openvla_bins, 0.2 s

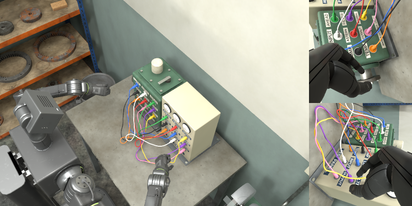R 68 273 1352, 64 11 76, -49 -71 51, 9, tips 13 24 105, 12 55 106, 5 36 62, -8 34 55, -18 33 50. L -265 -69 1631, 23 -18 96, -95 -25 19, 9, tips 13 -24 104, 13 -54 105, 6 -36 62, -8 -34 55, -18 -33 50. Base. Camera 1464, -1 -59 -81

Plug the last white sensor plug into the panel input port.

done
